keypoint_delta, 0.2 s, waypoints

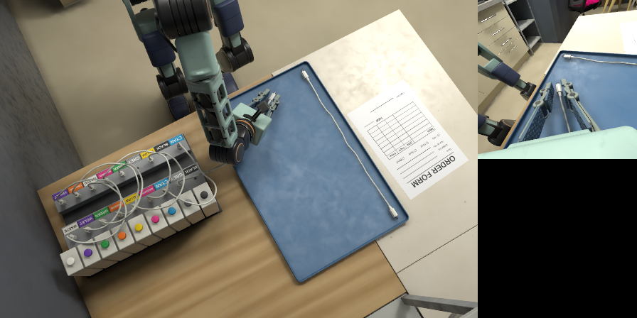R 92 1120 484, 41 56 71, 87 -1 -50, 21. Base. Camera 1160, 0 96 26, 100 0 0

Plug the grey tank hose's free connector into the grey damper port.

R500509500504500498496500502 B500500500
